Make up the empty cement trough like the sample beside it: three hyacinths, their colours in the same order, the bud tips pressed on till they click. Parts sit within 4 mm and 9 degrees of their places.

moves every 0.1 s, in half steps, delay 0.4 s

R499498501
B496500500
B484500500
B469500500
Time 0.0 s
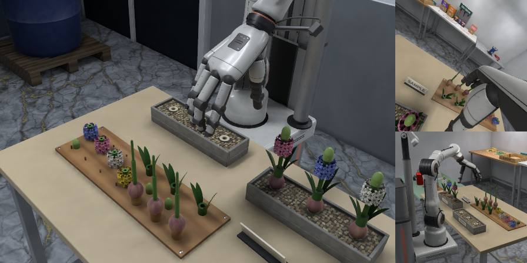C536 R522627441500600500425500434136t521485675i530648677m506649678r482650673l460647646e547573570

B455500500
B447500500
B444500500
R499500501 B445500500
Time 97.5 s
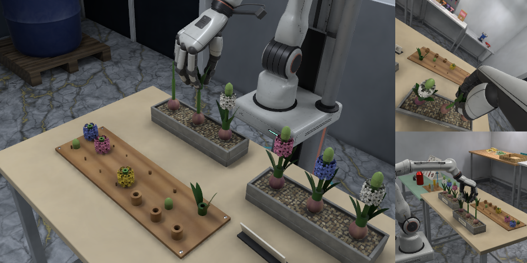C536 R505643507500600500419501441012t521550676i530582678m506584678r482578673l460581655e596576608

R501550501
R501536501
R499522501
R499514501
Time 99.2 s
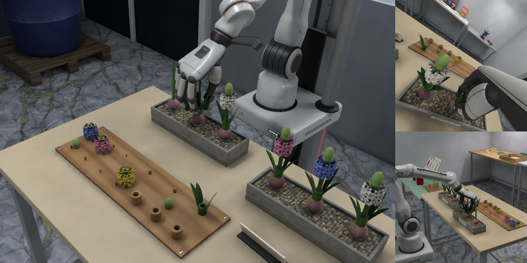C536 R505664507500600500419500442017t521548677i530584678m505586678r482579673l461581655e594575606

Ri500505500r500509500l500510500
hold
R500496500
R500488500
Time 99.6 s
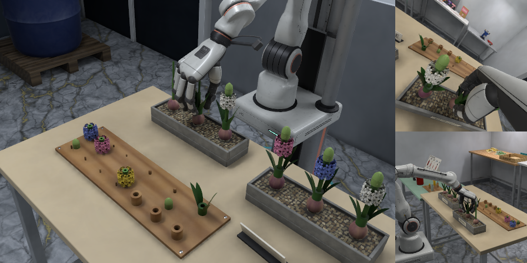C536 R505663507500600500419500441033t521539677i530593678m505594678r482592673l461592655e594575606

R500474500
R499452501
R500430503
R499414501
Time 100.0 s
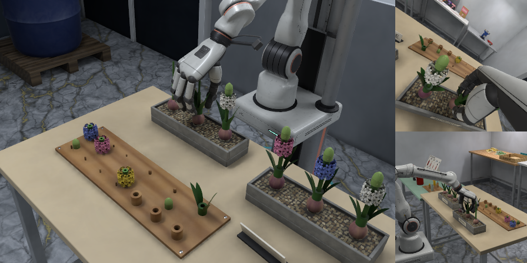C536 R505663507500600500419500442038t521537677i530596678m505597678r482597673l461599655e594575606

R500412497t500498500i500502500m500502500r500502500l500502500
R501432482
R501458462i500502500
R501486434500496500500
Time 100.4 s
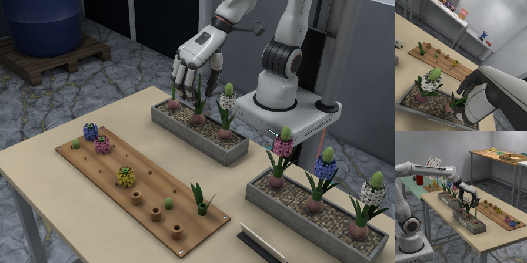C536 R505651507500600500419500442038t521537677i530596678m505597678r482597673l461599655e596576608

R502504409500494500500
R503516400500494500500
R503524397500494500500
R503528400497494500500
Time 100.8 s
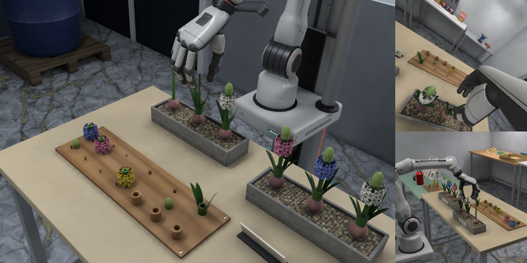C536 R505638501500600500419500441042t521535677i530598678m505598678r482599673l461601655e594575607

R504530398497492500500
R504530401497492500500
R503532400497492500500
R502534401496494501500
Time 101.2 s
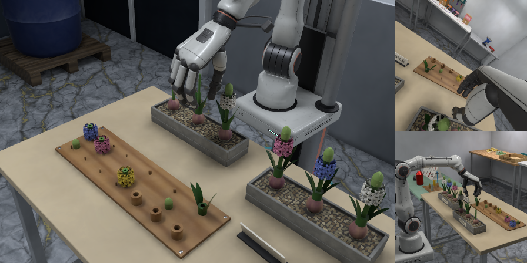C536 R505642479500600502422501438042t521535677i530598678m505599678r482599673l461601655e582572594

R503536402496494501500
R504536404496494499500
R502536404496494499500
R502532415496494501500
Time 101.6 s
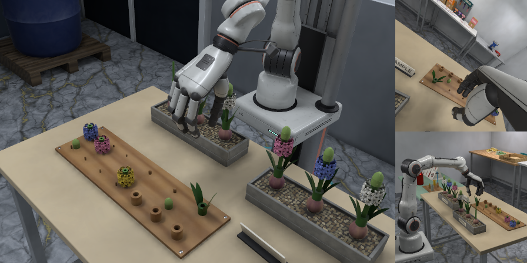C536 R506649456500600502426501433042t521535677i530598678m505599678r482599673l461601655e573573576

R503528428
R501518450
R500510472
R498502490
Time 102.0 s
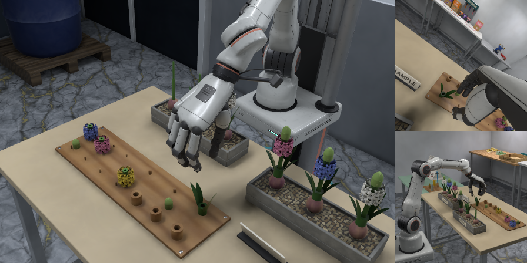C536 R507657435501600502429502430042t521535677i530598678m505599678r482599673l461601655e566579558

hold
hold
R500496503
hold
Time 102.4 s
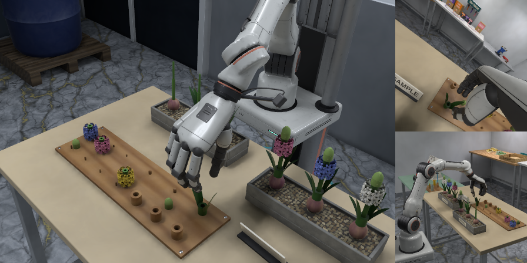C536 R507661425500600501429501429042t521535677i530598678m505599678r482599673l461601655e563584548

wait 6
R501506501
R503516497
R503532497
R503544500t500504500i500497500m500496500r500496500l500498500
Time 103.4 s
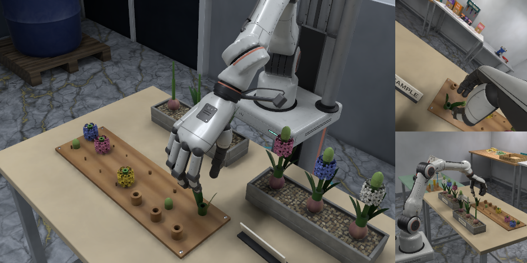C536 R507661424500600500429500429042t521535677i530598678m505599678r482599673l461601655e563584548

R501552501t500506500i500495500m500494500r500494500l500495500
R500554503i500495500m500494500r500494500
R500550503t500502500i500499500m500499500l500496500
R500542503t501505499i500497499m500498499
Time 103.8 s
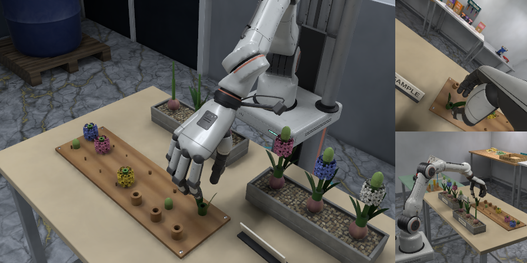C536 R508666424500600500429500429042t521535677i530598678m505598678r482599673l461601655e563584547

R500530503t500501500i500499500
R500516503t500504499i500497499m500497499r500494500l500494500
R500506503t500502500i500497500m500496500
R500504503t500503500i500496500m500496500r500494500l500494500
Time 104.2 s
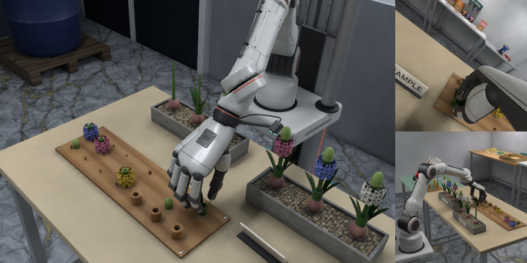C536 R508678423500600500429500429031t521540677i530593678m505593678r482592673l461596655e562586544

Rt500502501m500496501r500494500l500494500
Rt500503500i500497500m500496500r500494500l500494500
Rt500504500i500496500m500495500r500494500l500494499
Rt500505500m500495500r500494500l500494499
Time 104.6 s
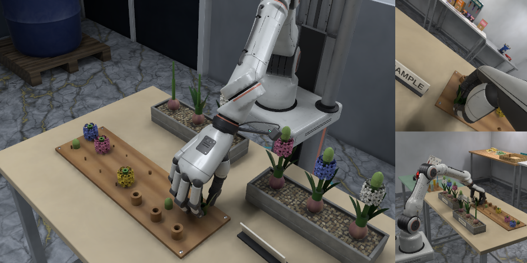C536 R508682424500600500429500429025t521544676i530590677m505590677r482588673l461591656e562586543

Rt499500500i500501500m501500500r500497500l500497500
Rt500504498i500500499m500500499r500502499l500502500
Rt500508497i499497499m500499498
Rt501510497i499495499m500497499
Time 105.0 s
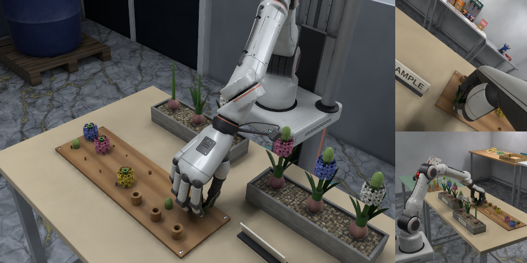C536 R508682424500600500429500429017t522546677i530586678m505584678r482580673l461582655e562587543

R500496503
R500488503m500496499
R500474503
R500452506r500499500
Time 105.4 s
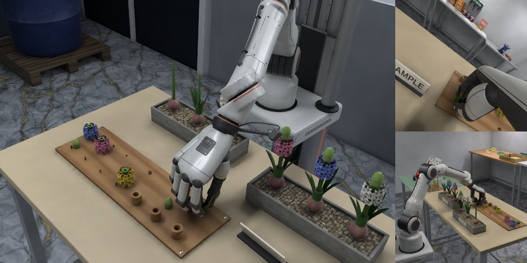C536 R508682424500600500429500429016t522549676i530586678m505585678r482580672l461583655e562587543

R499432510
R492418528
R486414548501502499500
R481418565501504499500
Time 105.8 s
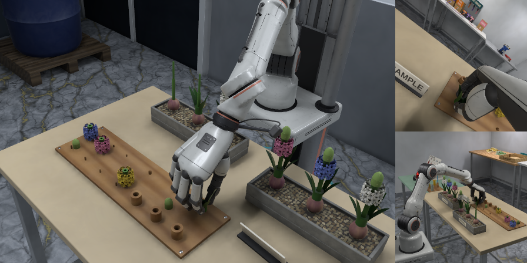C536 R508680424500600500429500429014t522549676i529585678m505584678r482581672l461583655e562586544

R478428574500504500500
R476436582500504500500
R476444588501504499500
R474450592501506499500
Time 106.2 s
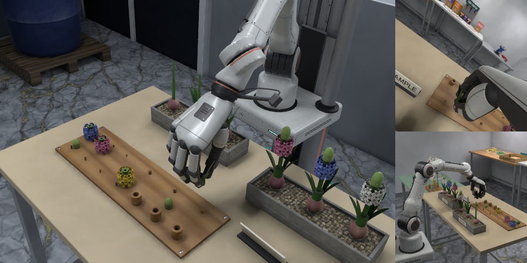C536 R506664429500600500429500430014t522549676i529585678m505584678r482580672l461583655e564582551

R472454595503506500500
R472458595503504500500
R473462597503504500500
R472464598503506500500
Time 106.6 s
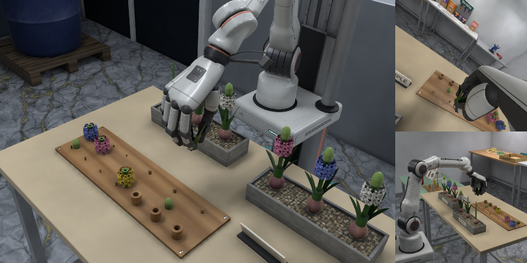C536 R500648449500600499426499432013t522550676i529585678m505584678r482580672l461583655e567576566

R472466598503506500500
R470468599501506499500
R470470599501506499500
R470472599503504500500
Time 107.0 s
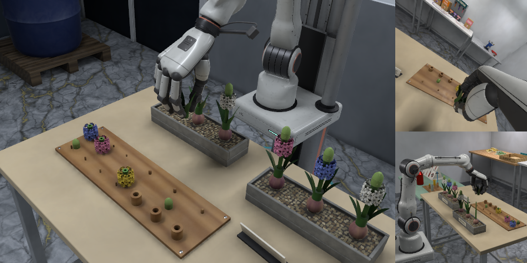C536 R494639470500600499424499435013t522550676i529585678m505584678r482580672l461583655e573573580

R470474599503504500500
R472474601503504500500t500506499i500495499m501496499
R472478598503504500500
R473482588503504500500
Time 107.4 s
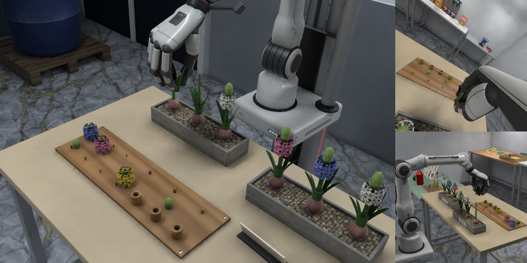C536 R488632491500600499421499439013t522550676i529585678m505584678r482580672l461583655e581572590

R477486575t500509498m500496498r500499500l500498500
R484490554
R491494533
R495498514
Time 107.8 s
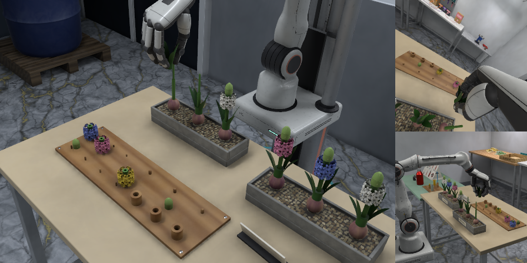C536 R482628510500600499420499440013t521549676i530584678m506583678r482580672l461583655e589573596

R497498506
hold
hold
hold
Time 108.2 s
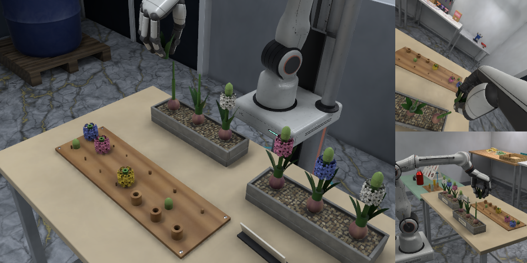C536 R479625522500600499419500441012t521550676i530584678m506583678r482579672l461581655e592573596

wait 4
R501500499t502508498i500496499
R501502499
hold
hold
hold
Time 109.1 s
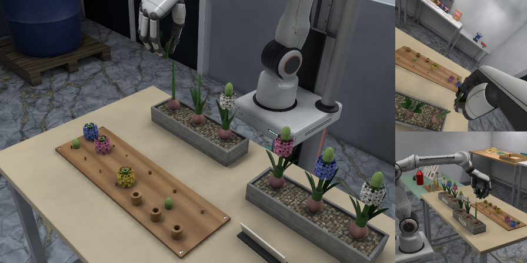C536 R478625523500600500419500441012t521550676i530584678m506583678r482579672l461581655e592573596

R509500506
R519502512
R530506518
R533512518
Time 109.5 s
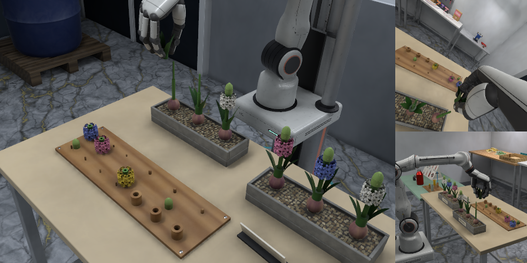C536 R478626522500600500419500441012t522550676i530584678m506583678r482579672l461581655e592573596

R521516512
R506518506
R500524503
R500528500
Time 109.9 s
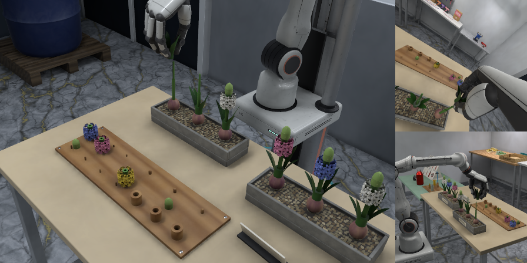C536 R483627525500600500419500441012t522550676i530584678m506583678r482579672l461581655e596574598

R500540500
R500552500
R501556501
R501552501
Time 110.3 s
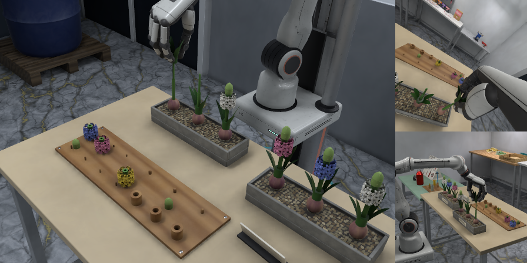C536 R485632526500600500419500441012t522550676i530584678m506583678r482579672l461581655e599575599

R501552501
R500554500
R500558500
R500560500
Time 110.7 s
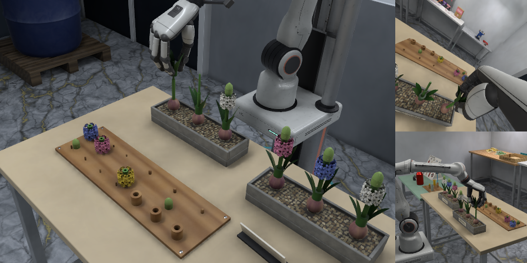C536 R485643526500600500419501441012t522550676i530584678m506583678r482579672l461581655e599575599

R500550503
R501536501
R501522501
R500514500
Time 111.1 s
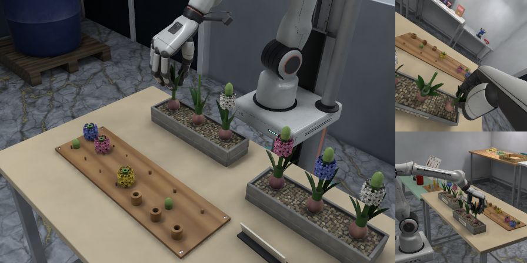C536 R485656526500600500419501441013t522549677i530584678m506583678r482579672l461581655e598575599

hold
hold
hold
R501500501t500505498i500497499m500497499
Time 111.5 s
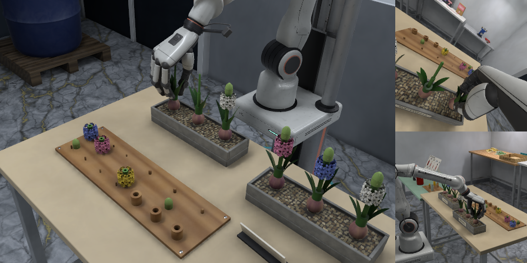C536 R485663526500600500419500441014t522549677i530584678m506584678r482579672l461581655e596574598

R501498501t500501500i500499500m500499500
Rt500499500i500501500m500501500r500501500l500501500
Rt500499500i500502500m500502500r500502500l500502500
Rt500499500i500503500m500503500r500503500l500503500
Rt500498500i500503500m500503500r500504500l500504500
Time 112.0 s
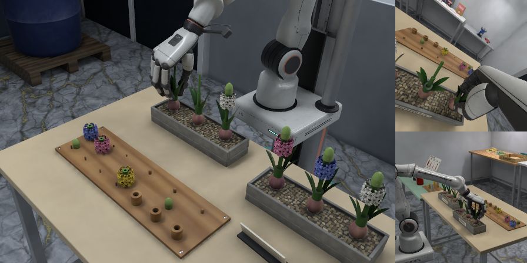C536 R485663526500600500419500441014t522548677i530584678m506584678r482579672l461581655e596574598

Rt500492500i500508500m500508500r500513500l500511500
Rt500490500i500509500m500509500r500514500l500512500
Rt500493500r500511500l500512500
hold
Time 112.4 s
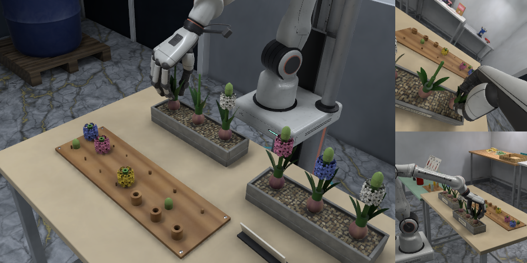C536 R485663526500600500419500441018t522546677i530586678m505586678r482581672l461583655e597574598

hold
R500488500
R500474500
R499452501
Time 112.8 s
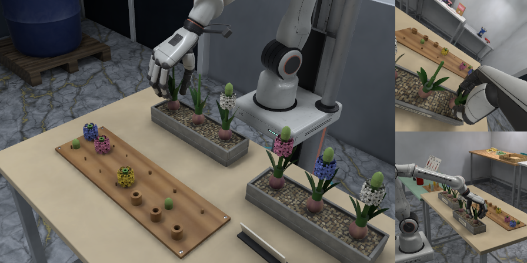C536 R485663526500600500419500441037t522537677i530595678m505595678r482595672l460596655e597574598

R499432501t500499500i500501500m500502500r500502500l500502500
R499414501t500493500i500507500m500507500r500508500l500507500
R497404500t500491500i500509500m500509500r500509500l500509500
R486404503500502500500
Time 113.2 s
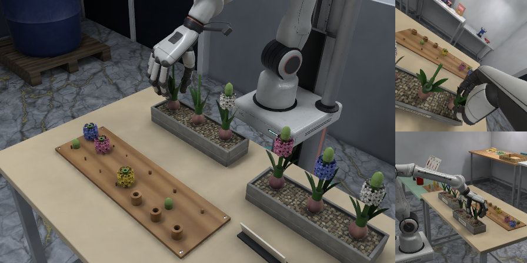C536 R485660526500600500419500441038t522537677i530596678m505596678r482596672l460599655e597575599

R469418506500506500500
R442450505501508499500
R417484502501510499500
R405516497500512500500
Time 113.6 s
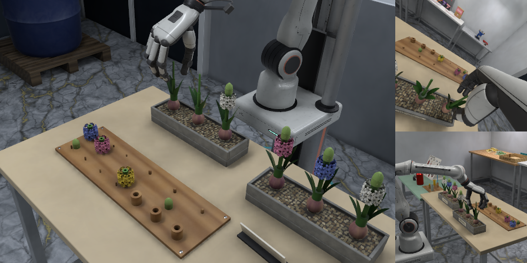C536 R485646526500600500419500441046t522533677i530600678m505601678r482602672l460604655e599575600

R405534491500512500500
R409548481499514501500
R413556474500516503500
R420560470500516503500
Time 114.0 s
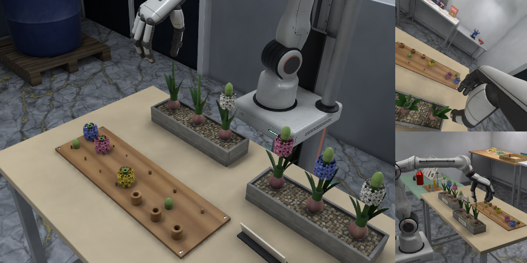C536 R473631527500600500416500446056t521528677i530605678m505605678r482606672l460609655e591573594

R426560464499514504500
R430564457499514504500
R434566453500514503500
R439566448500514503500
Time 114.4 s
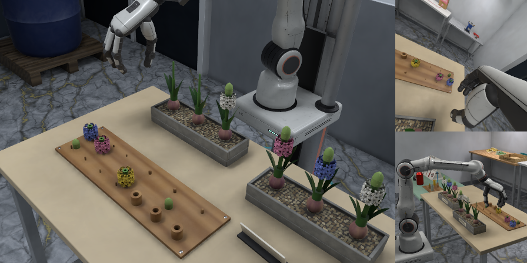C536 R453640523502600500411502455056t521528677i530605678m505606678r482606672l460609655e573572586

R443566447499512504500
R453560448499508504500
R464548454499506504500
R477532466
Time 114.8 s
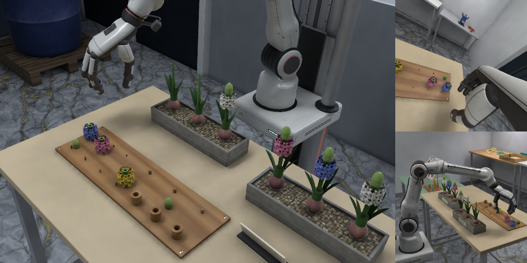C536 R437654514502600501406502465056t521528677i530605678m505606678r482606672l460609655e557576577

R488520480
R497508492
R500504497
hold
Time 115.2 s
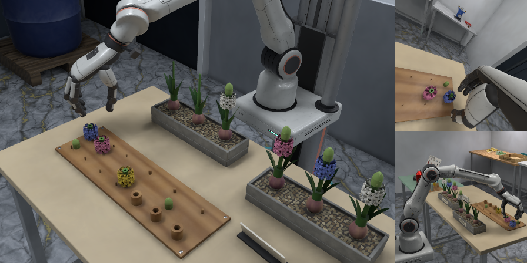C536 R426667503501600501404501472056t521528677i530605678m505606678r482606672l460609655e544582568

hold
hold
hold
hold
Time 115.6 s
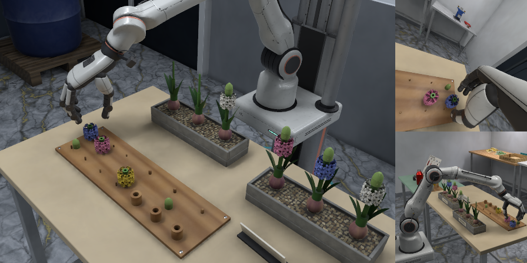C536 R424669500500600500404500473056t521528677i530605678m505606678r482606672l460609655e541583567

hold
hold
R501496501
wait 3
R499502496
R496510493
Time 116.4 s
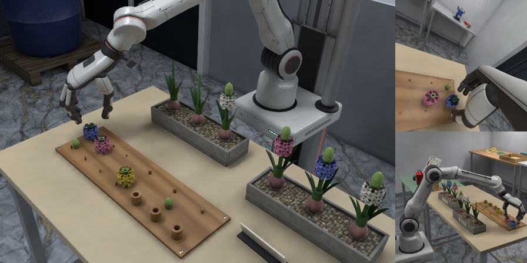C536 R424669500500600500404500473056t521528677i530605678m505606678r482606672l460609655e542583567

R494524492
R494534494t500502500i500498500m500498500r500498500l501498500
R497538497
R500534500
R501522501
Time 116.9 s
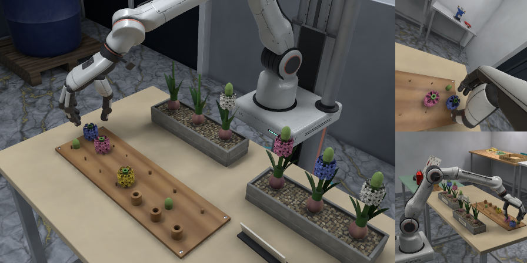C536 R424671499500600500404500472056t521528677i530605678m505606678r482606672l460609655e541584566

R501512501t500503500i500497500m500497500r500498500l500497500
R501506501t500506500i500495500m500494500r500496500l500495500
Ri500495500r500496500l500495500
R501502501t500505500i500495500m500494500r500496500l500495500
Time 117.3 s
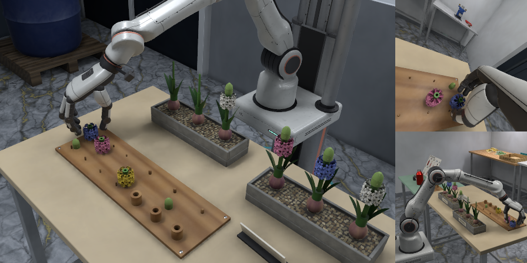C536 R423679498500600500404500473053t522530677i530603678m505604678r482604672l461607655e538586564

Rt500505500i500495500m500494500r500496500l500495500
Rt500505500i500495500m500494500r500496500l500495500
Rt500501500i500499500m500499500r500495500l500495500
Rt500505498i500498499m500499499r500493500l500495500
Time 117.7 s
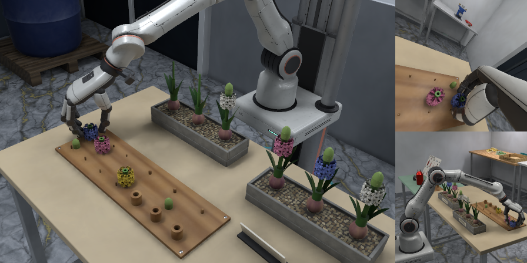C536 R423681498500600500404500472042t522535677i530598678m505598678r482600672l461602655e538586564

Rt500509498i499497499m500498499
Rt500511498i499495499m500497499
Rt500509498
Rt500509498i500493499m501495499r500499501l500499500
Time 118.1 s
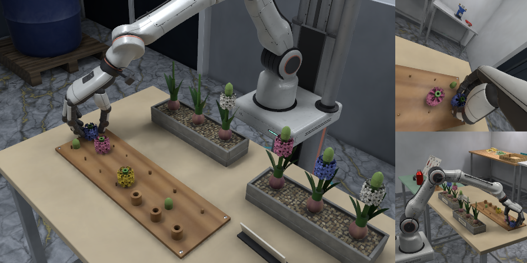C536 R423681498500600500404500473037t522537677i530595678m505594679r482594672l461595655e538586564

Rr500498501l500498500
R501496501
R501488501t500509498
R503476500
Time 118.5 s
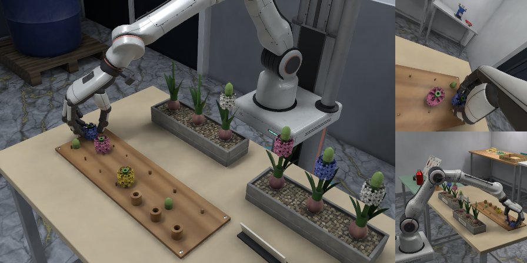C536 R423681498500600500404500473034t522540676i529595678m505594678r482590672l461593655e538586564

R509456503
R517438503500498500500
R535426507500492500500t501509498i500494498m500496498r500499500l500499500
R555424509500488500500
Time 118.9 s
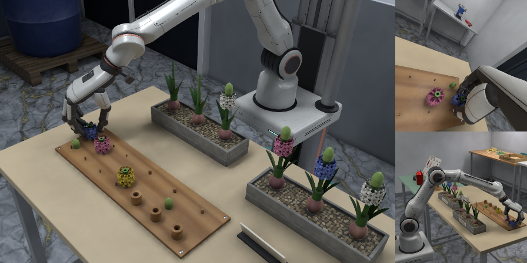C536 R423680498500600500404500473032t521540676i530593678m506593678r482588673l461591655e538586564

R568426510500484500500
R577432510500482497500
R581438512500482497500
R585440513500480497500
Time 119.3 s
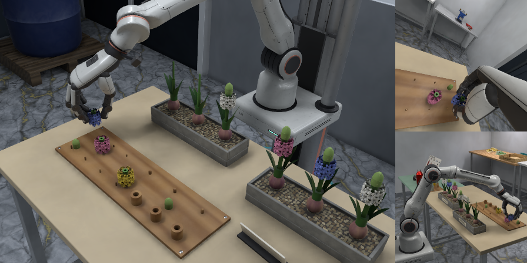C536 R428666499499600500405499469031t521541676i530593678m506592678r482587673l461590655e544582567

R588444513501478499500
R588448513501478499500
R588450513501480496500
R588450513501480496500
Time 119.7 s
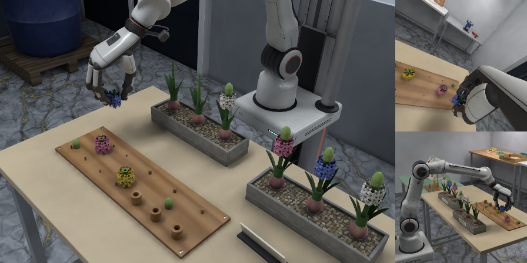C536 R445652502499600500410499457030t521541676i530592677m506592677r482587673l461590655e558576575

R591452513500480497500
R591454513500482497500
R592456514501482496500
R589458514501484496500t502509498
